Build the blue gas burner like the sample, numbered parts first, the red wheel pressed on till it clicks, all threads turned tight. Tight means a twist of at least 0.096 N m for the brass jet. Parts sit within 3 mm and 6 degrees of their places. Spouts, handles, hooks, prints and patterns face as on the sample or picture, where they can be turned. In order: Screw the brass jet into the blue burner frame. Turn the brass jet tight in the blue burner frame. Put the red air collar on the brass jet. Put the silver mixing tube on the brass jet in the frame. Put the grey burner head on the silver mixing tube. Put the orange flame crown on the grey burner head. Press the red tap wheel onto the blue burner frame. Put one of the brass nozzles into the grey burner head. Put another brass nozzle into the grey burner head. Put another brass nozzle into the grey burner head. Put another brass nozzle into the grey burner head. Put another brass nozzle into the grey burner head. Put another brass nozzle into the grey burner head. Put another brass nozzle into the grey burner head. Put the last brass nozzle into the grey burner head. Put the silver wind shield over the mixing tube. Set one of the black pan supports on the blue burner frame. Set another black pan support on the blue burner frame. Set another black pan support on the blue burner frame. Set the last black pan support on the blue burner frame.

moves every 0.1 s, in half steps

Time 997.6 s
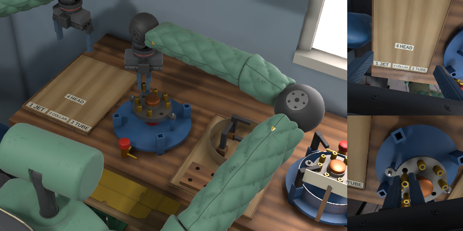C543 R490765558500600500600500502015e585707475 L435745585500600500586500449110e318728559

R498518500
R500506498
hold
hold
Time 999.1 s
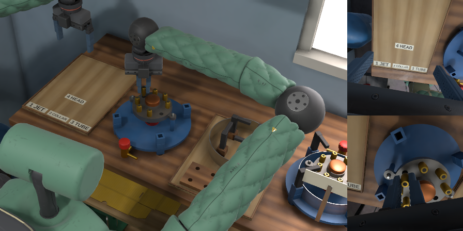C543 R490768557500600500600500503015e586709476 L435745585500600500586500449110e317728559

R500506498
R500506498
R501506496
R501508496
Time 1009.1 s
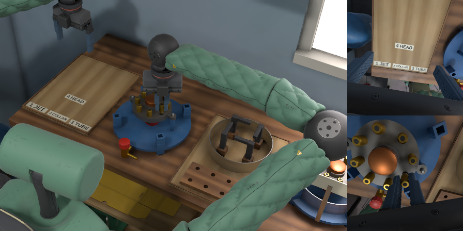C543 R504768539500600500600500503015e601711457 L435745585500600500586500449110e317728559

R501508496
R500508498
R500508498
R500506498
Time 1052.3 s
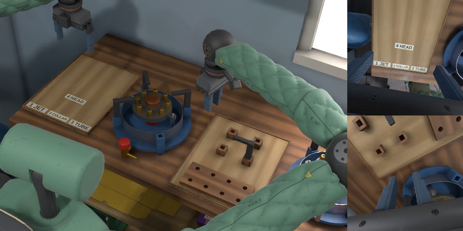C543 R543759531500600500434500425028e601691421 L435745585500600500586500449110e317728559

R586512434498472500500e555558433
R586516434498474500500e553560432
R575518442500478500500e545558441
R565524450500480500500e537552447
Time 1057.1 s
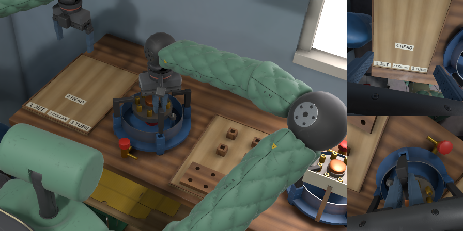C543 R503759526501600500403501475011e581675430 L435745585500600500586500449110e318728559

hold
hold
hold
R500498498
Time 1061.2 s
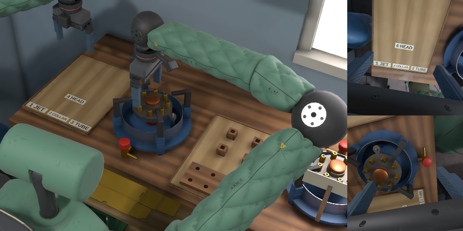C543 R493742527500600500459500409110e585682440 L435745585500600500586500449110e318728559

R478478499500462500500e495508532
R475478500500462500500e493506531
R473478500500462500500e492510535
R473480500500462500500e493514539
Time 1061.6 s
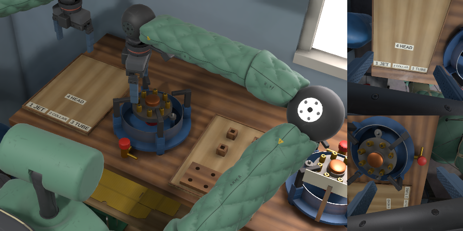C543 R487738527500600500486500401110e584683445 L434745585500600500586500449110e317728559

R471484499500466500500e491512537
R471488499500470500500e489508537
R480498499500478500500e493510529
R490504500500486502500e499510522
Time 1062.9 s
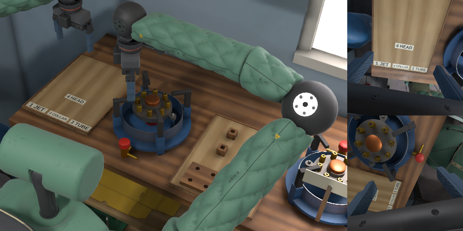C543 R482737528500600500507500400110e582685451 L435745585500600500586500449110e318728559

done
